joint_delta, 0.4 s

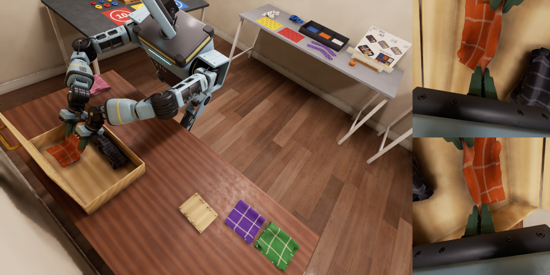R joints 104 20 -89 78 51 -64 -25, 673 -77 64, 53 8 -84, 84 1 54, 4. L joints 121 10 -118 74 67 -48 -11, 674 32 64, 54 -9 -84, -84 -1 -54, 3. Torso joints 402. Base. Camera 878 759 1005, -57 -30 -76, -64 75 19

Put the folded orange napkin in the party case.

R494490505473538493471497 L493490498470564499448497
